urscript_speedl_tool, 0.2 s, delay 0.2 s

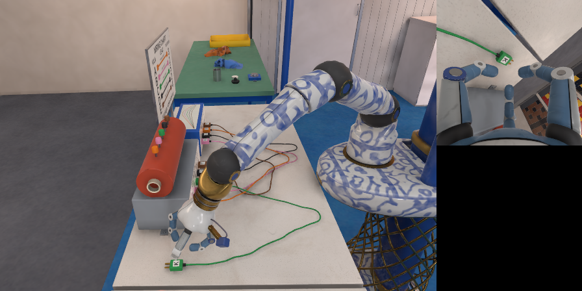R -116 582 510, -45 89 -7, -87 -46 -19, 37, tips 0 -29 133, 22 13 133, -22 12 133. Base. Camera 1500, -2 50 86, 100 4 0

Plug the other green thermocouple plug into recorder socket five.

speedl(in_tool([-0.003, 0.001, -0.001, 0.00, 0.00, 0.00]), a=5)
rq_move(218)
set_thumb([0.000, 0.005, 0.000])
set_index([-0.015, -0.009, 0.000])
set_middle([0.015, -0.004, 0.000])
set_base([0.000, 0.000, 0.00])
